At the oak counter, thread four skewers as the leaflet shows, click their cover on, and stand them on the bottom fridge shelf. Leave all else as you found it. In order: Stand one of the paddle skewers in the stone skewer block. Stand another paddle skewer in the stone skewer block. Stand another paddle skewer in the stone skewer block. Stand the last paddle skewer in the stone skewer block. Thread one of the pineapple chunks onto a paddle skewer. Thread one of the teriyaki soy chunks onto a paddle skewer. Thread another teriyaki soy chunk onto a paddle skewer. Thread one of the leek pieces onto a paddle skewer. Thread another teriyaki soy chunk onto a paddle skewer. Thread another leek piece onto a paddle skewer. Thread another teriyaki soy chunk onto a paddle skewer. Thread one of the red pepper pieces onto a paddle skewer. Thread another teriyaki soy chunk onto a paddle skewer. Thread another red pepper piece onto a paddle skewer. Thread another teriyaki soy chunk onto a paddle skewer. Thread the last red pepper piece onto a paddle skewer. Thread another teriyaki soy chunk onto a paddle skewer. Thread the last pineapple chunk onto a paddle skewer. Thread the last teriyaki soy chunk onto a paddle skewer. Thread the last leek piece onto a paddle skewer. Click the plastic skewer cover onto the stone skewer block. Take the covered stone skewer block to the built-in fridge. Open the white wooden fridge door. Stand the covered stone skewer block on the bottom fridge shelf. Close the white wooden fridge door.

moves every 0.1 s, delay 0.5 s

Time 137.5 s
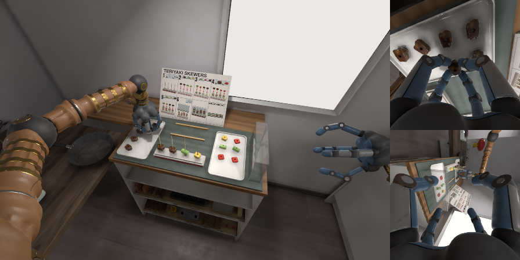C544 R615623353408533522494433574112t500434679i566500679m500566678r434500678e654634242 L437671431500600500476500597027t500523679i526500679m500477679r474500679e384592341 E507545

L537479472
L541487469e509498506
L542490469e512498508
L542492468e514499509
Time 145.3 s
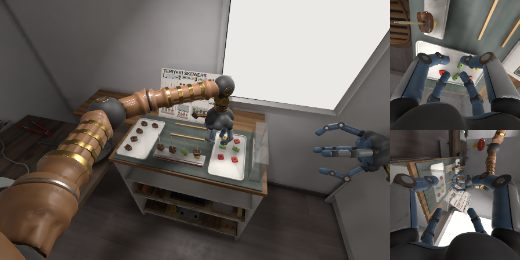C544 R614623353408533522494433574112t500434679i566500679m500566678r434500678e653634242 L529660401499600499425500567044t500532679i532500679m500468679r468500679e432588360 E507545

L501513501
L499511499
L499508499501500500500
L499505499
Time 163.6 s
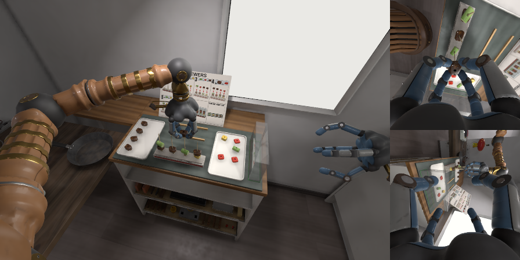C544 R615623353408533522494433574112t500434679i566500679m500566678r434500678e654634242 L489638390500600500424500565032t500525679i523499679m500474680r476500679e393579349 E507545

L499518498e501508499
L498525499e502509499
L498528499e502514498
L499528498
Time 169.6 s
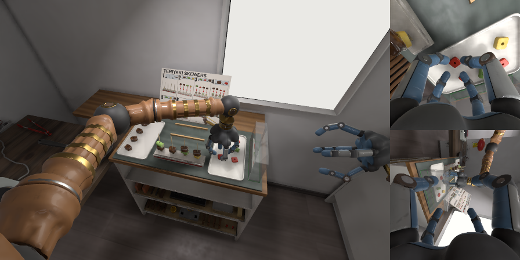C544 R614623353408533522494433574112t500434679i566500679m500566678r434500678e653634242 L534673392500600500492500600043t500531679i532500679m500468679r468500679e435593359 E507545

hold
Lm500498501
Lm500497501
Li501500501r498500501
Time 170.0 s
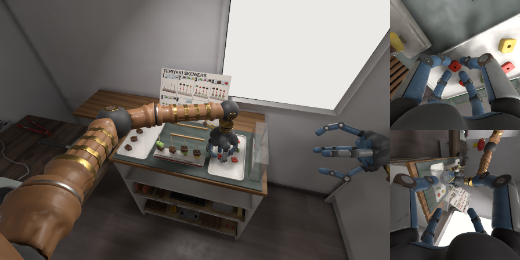C544 R614623353408533522494433574112t500434679i566500679m500566678r434500678e653634242 L534679391500600500492500600035t500528678i528500678m500474678r472500678e436596358 E507545

Lt500499501i499500501m500501501r501500501
Lt500493501i493500501m500507501r507500501
Lt500489500i489500500m500511500r511500500
Lt500488500i487500500m500512500r512500500
Lt500498497i497500497m499504497r503500497
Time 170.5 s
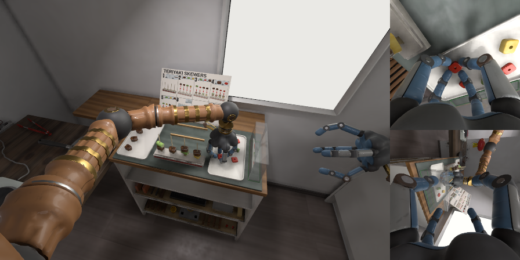C544 R614623353408533522494433574112t500434679i566500679m500566678r434500678e653634243 L534680392500600500492500600032t500526678i526500678m500475678r474500678e436597358 E507545

Lt500497495i495500494m499506494r505500494
Li495500494
Lm500505496r506500496
L498500499i495500498m500505498r505500498
L498493499e502494502
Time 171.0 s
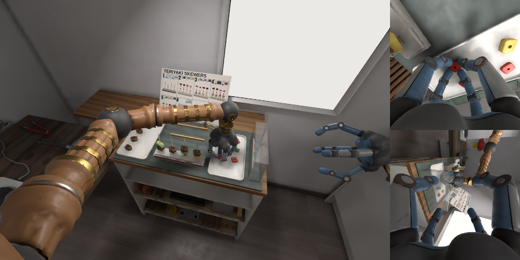C544 R615623354408533522494433574112t500434679i566500679m500566678r434500678e653634243 L534680392500600500492500600024t500522681i522500681m500478681r478500681e436597359 E507545

L499484499
L499471499500499500500t500497499
L499461498m500506497
L498452499499498500500e499476505
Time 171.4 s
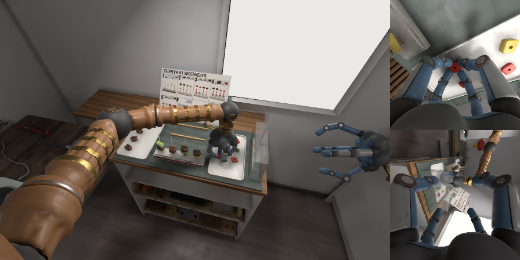C544 R614623353408533522494433574112t500434679i566500679m500566678r434500678e653634243 L534680392500600500492500600025t500522678i522500678m500478678r477500678e436597358 E507545

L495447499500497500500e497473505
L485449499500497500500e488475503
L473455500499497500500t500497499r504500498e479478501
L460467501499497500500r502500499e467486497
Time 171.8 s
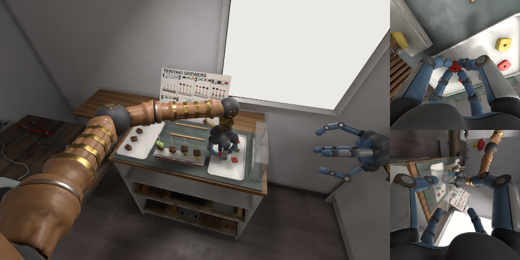C544 R614623353408533522494433574112t500434679i566500679m500566678r434500678e653634242 L534674392500600500491500600025t500522678i522500679m500478679r477500678e435593359 E507545

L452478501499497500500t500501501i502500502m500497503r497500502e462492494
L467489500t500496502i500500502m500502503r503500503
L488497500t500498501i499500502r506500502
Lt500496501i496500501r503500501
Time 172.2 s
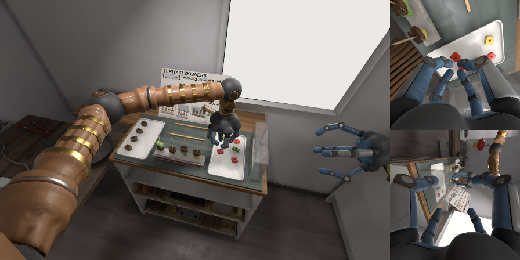C544 R614623353408532522494433574112t500434679i566500679m500566678r434500678e653634242 L531652391500600501488499599018t500520677i519500677m500482676r481500677e430582361 E507545

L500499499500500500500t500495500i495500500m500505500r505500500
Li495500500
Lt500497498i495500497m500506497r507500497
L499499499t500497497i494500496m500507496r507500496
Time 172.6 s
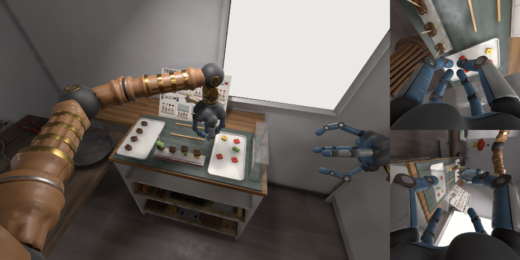C544 R615623353408533522494433574112t500434679i566500679m500566678r434500678e654634242 L516642392501600500484500599018t500519678i519500678m500481678r481500678e416577359 E507545

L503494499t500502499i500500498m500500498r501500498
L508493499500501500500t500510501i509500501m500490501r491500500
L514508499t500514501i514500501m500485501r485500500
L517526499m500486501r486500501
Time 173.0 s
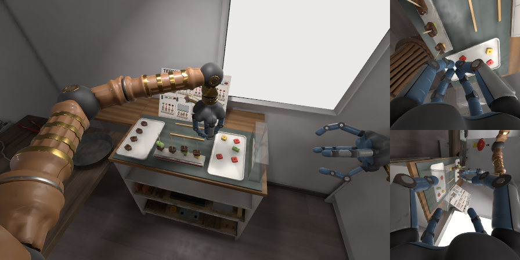C544 R615623353408532522494433574112t500434679i566500679m500566678r434500678e653634242 L515642392501600500484500599007t500513679i515500679m500486679r486500680e415577358 E507545

L517533500500501500500i508500501
L516532499e521514502
L514528499
L514526498501500500500
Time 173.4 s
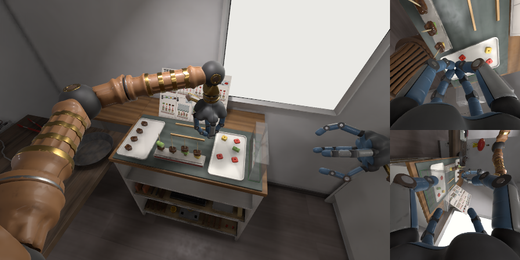C544 R615623353408533522494433574112t500434679i566500679m500566678r434500678e654634242 L517640392501600500484500599009t500515678i514500677m500487677r487500678e418577359 E507545

L512523498501501500500
L511521499
L509519499
L508516499
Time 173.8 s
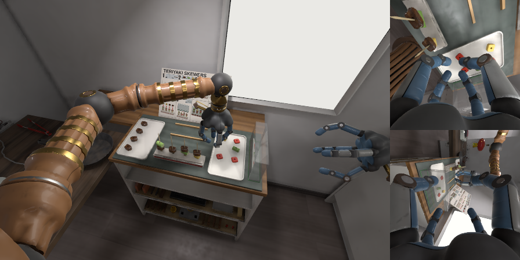C544 R615623353408533522494433574112t500434679i566500679m500566678r434500678e653634242 L525653392500600499486501599034t500526679i526500679m500473678r473500679e425583360 E507545

L505513499
L503512499e506505499
L500510499e505502500
L499507499
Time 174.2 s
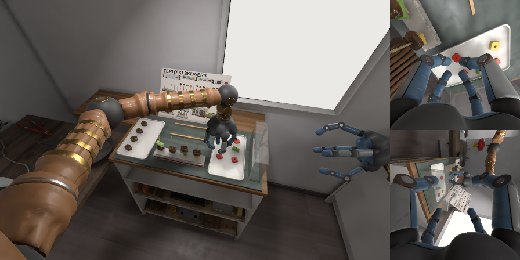C544 R614623353408533522494433574112t500434679i566500679m500566678r434500678e653634242 L531664392500600499487500599034t500527679i527500679m500473679r473500679e432588360 E507545

L499504499
hold
L499500500
hold
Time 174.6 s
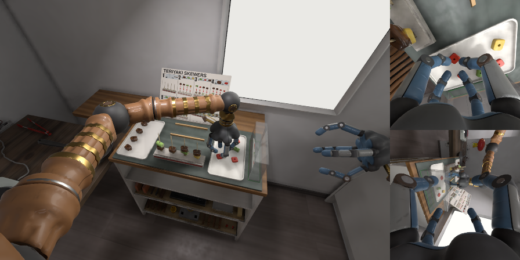C544 R614623353408533522494433574112t500434679i566500679m500566678r434500678e653634242 L534670392500600500487500599034t500527679i527500679m500473679r473500679e435592359 E507545

hold
L499500499
L497505499500498500500
L495511500500495500500
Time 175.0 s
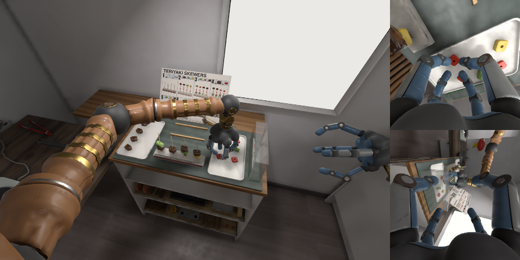C544 R614623353408533522494433574112t500434679i566500679m500566678r434500678e653634242 L534673392500600500487500599034t500527679i527500679m500473679r473500679e435592359 E507545

L496514500
L498514499
L499510499
L499505499
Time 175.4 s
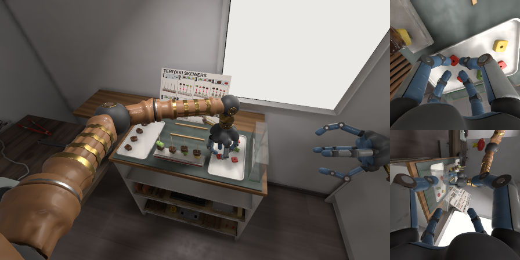C544 R614623353408533522494433574112t500434679i566500679m500566678r434500678e653634242 L534673392500600500486500599034t500527679i527500679m500473679r473500679e435593359 E507545

L499502499
L498501499500499500500
hold
hold
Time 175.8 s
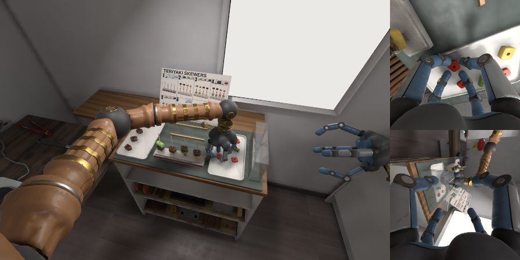C544 R614623353408533522494433574112t500434679i566500679m500566678r434500678e653634242 L533680392500600500482500598034t500527679i527500679m500473679r473500679e435596358 E507545

Lt500495500i495500500m500505500r505500500
Lt500490500i489500500m500510500r511500500
Lt500489500i488500500m500511500r511500500
Lt500496500i496500500m500503500r503500500
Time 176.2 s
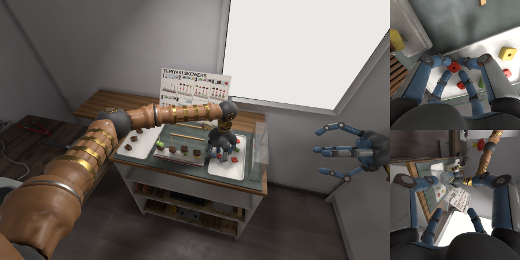C544 R614623353408533522494433574112t500434679i566500679m500566678r434500678e653634243 L533680393500600500482500598034t500526678i527500679m500473678r473500679e435597358 E507545

Lt500498497i495500496m500505496r504500496
Lt500498496i495500495m500506495r505500495
hold
Lm500505497
L499497499
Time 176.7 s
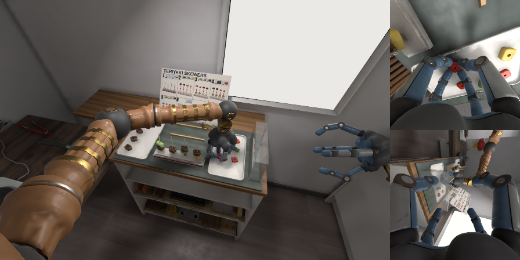C544 R614623353408533522494433574112t500434679i566500679m500566678r434500678e653634243 L533680393500600500481500598025t500521680i522500680m500477680r478500680e435597358 E507545

L499489499
L499477499
L499466499e501481505
L499457499e501475506
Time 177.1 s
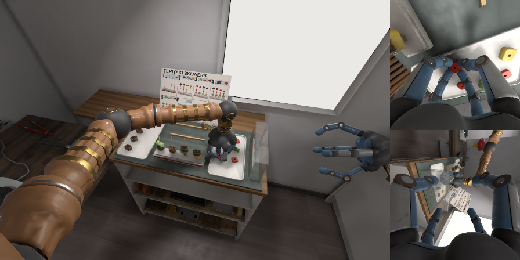C544 R614623353408533522494433574112t500434679i566500679m500566678r434500678e653634243 L533680393500600500481500598025t500522678i522500679m500477679r477500678e435597358 E507545

L498450499500499500500
L491449499
L480451500500499500500
L467459499499499500500e475480500
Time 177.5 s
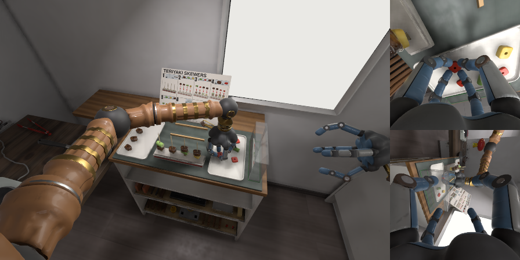C544 R614623353408533522494433574112t500434679i566500679m500566678r434500678e653634242 L533675392500600500481500598026t500522678i522500679m500477678r477500678e434595358 E507545

L456471499499499500500e464485496
L449480500e458492492
L446485500499499500500e456495489
L447487500e459494488
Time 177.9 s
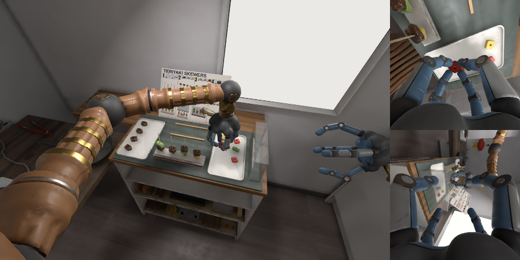C544 R614623353408533522494433574112t500434679i566500679m500566678r434500678e653634242 L531655392500600501481499598026t500522678i522500679m500477678r477500678e431584361 E507545

L448488500499499501500
L451489499
L456490499
L462491500500499500500e473495487
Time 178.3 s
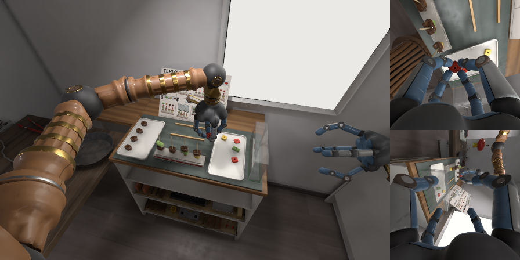C544 R614623353408533522494433574112t500434679i566500679m500566678r434500678e653634242 L515641392500600501479499598026t500522678i522500679m500477678r477500678e415578358 E507545

L468492500
L473493499499499501500
L479495499
L485496500
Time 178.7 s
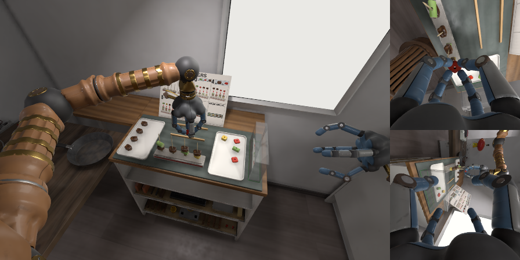C544 R615623353408533522494433574112t500434679i566500679m500566678r434500678e654634242 L493636392500600500478500598026t500522678i522500679m500477678r477500678e397576351 E507545

L491498499
L494499499
L497499499
hold
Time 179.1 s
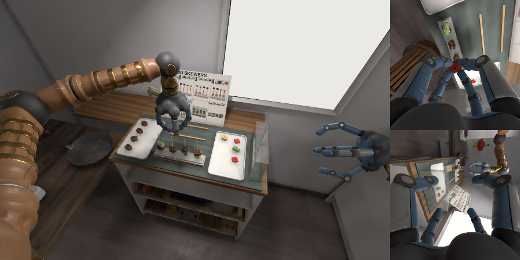C544 R615623353408533522494433574112t500434679i566500679m500566678r434500678e654634243 L478632392500600500477500597026t500522678i522500679m500477678r477500678e384574345 E507545

hold
hold
hold
L499506500
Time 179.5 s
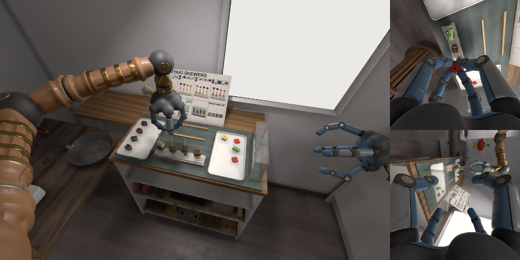C544 R615623353408533522494433574112t500434679i566500679m500566678r434500678e654634243 L474631392500600500477500597026t500522678i522500679m500477678r477500678e383574344 E507545

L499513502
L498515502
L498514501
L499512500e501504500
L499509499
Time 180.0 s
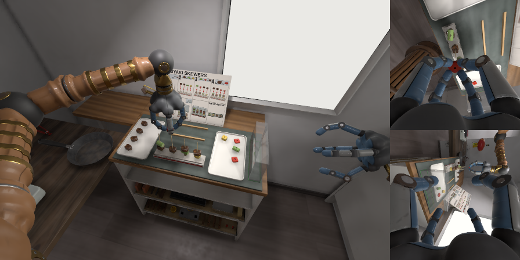C544 R615623353408533522494433574112t500434679i566500679m500566678r434500678e654634242 L474632392500600500477500597026t500522678i522500679m500477678r477500678e383574344 E507545

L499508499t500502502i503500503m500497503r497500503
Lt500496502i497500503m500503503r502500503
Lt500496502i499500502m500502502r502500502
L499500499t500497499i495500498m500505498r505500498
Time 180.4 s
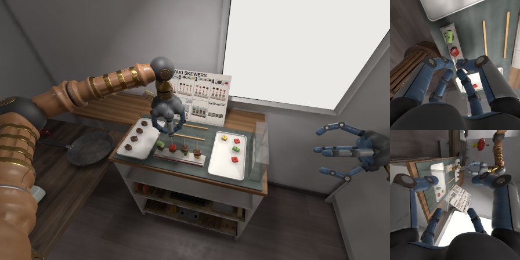C544 R615623353408533522494433574112t500434679i566500679m500566678r434500678e654634242 L474638393500600499477500597019t500519677i518500676m500481676r482500676e383577343 E507545

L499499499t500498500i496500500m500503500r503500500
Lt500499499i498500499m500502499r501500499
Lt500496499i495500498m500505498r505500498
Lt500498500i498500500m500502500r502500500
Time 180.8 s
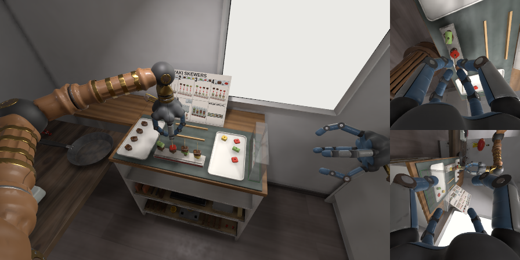C544 R615623353408533522494433574112t500434679i566500679m500566678r434500678e654634242 L474642393499600500477500597018t500518679i518500679m500481679r481500679e383579343 E507545

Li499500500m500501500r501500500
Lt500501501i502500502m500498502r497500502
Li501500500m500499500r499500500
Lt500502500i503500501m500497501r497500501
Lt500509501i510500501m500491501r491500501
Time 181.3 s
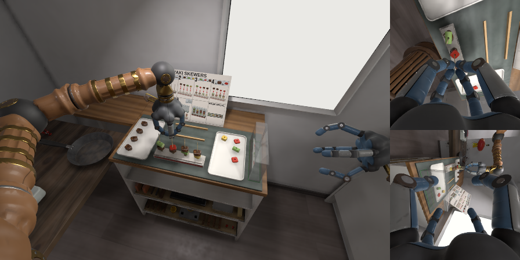C544 R615623353408533522494433574112t500434679i566500679m500566678r434500678e654634242 L474641393500600500477500597008t500514678i512500677m500486677r486500677e383579343 E507545

Lt500516501i517500501m500484501r484500501
Lt500516500i517500500m500484500r484500500
hold
hold
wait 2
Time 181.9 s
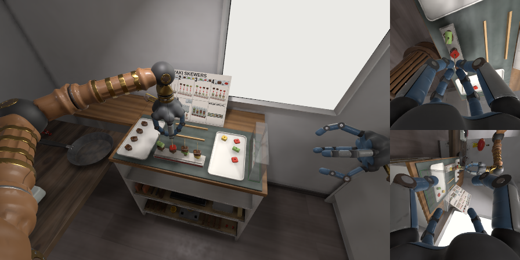C544 R615623353408533522494433574112t500434679i566500679m500566678r434500678e654634242 L474641393500600500477500597019t500519679i518500679m500481679r481500679e383579343 E507545

L498493499500499500500
L498484499500498500500
L487484501500496500500
L471491504500494500500
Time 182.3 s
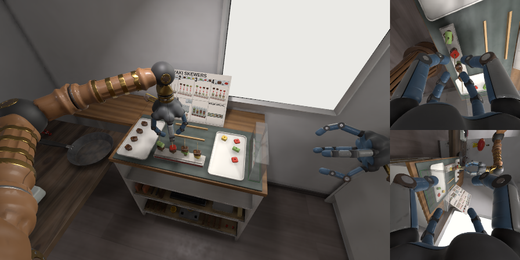C544 R615623353408533522494433574112t500434679i566500679m500566678r434500678e654634242 L474641393500600500477500597046t500533679i532500679m500468679r468500679e383579343 E507545

L457499507500493500500e476499483
L449504508500492500500e471501478
L446506509500492500500e474504478
L446507509500492500500e475506477
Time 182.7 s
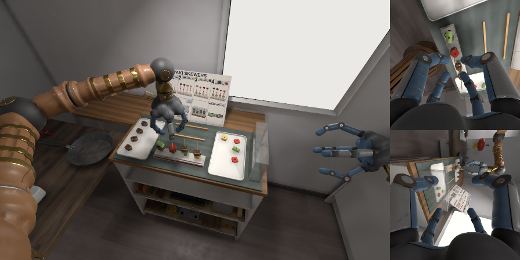C544 R615623353408533522494433574112t500434679i566500679m500566678r434500678e654634242 L474637393500600500475500597046t500533679i533500679m500467679r467500679e383577343 E507545

L447507508500492500500e477502478
L448507508500492500500
L450506508501493500500
L452508508501493500500
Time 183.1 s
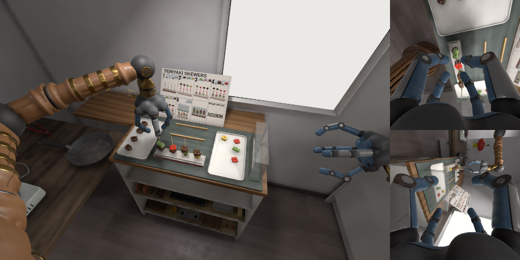C544 R615623353408533522494433574112t500434679i566500679m500566678r434500678e654634242 L455638397500600500464500593046t500533679i533500679m500467679r467500679e373577336 E507545

L458514507500493501500e489504486
L466521505500492501500
L478527503501493501500
L488531501501494500500
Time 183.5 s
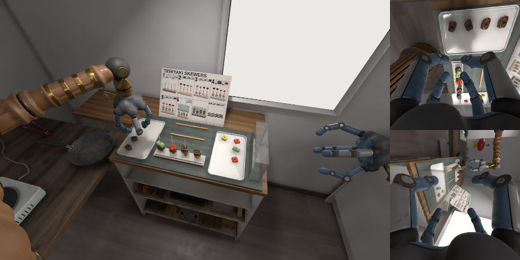C544 R615623353408533522494433574112t500434679i566500679m500566678r434500678e654634243 L432641401500600499453501588046t500533679i533500679m500467679r467500679e362579325 E507545

L495531500500495500500
L498529499500495501500
L501525499501496501500e504511501
L501522499501497500500
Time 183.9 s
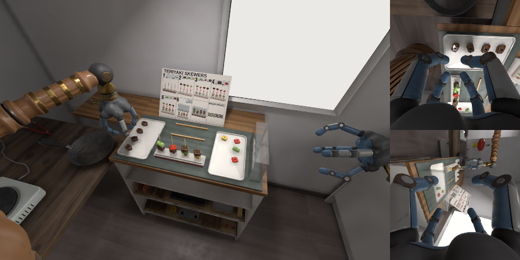C544 R615623354408533522494433574112t500434679i566500679m500566678r434500678e654634243 L415649403500600499443501582046t500533679i533500679m500467679r467500679e357582318 E507545

L500519499501498500500
L499516499
L499512499
L500510499
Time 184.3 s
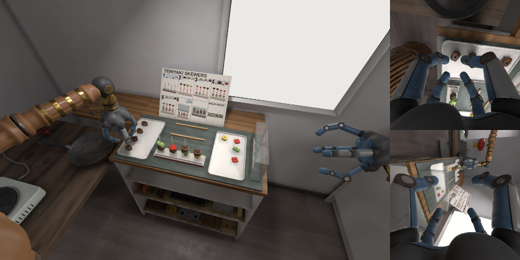C544 R615623353408533522494433574112t500434679i566500679m500566678r434500678e654634243 L413662404500600499437500578046t500533679i533500679m500467679r467500679e357590316 E507545

L500506499
L500503499
hold
hold
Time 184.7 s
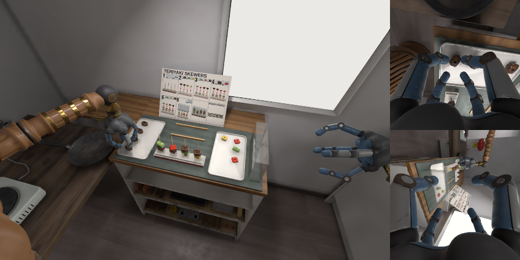C544 R615623353408533522494433574112t500434679i566500679m500566678r434500678e654634243 L413670404500600500435500576046t500533679i533500679m500467679r467500679e358594315 E507545

hold
hold
hold
L501500499
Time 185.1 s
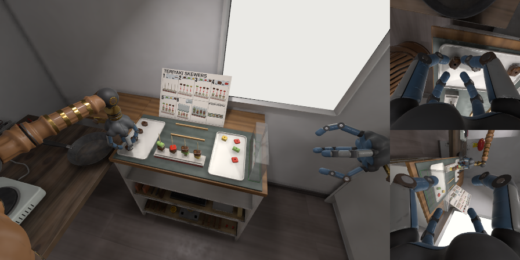C544 R615623353408533522494433574112t500434679i566500679m500566678r434500678e654634243 L413673404500600500435500576046t500533679i533500679m500467679r467500679e358596315 E507545

hold
L500499499
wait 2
L500506499
L500512499
L500514499
L499512499
L499508499
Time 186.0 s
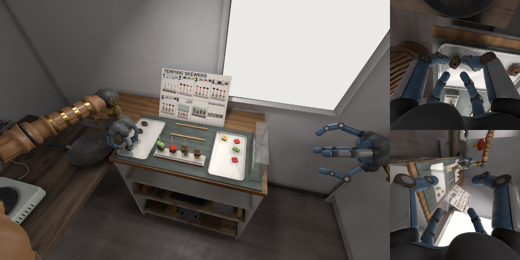C544 R615623353408533522494433574112t500434679i566500679m500566678r434500678e654634243 L413673404500600500435500576046t500533679i533500679m500467679r467500679e358596315 E507545

L500504499
hold
L500500499
hold
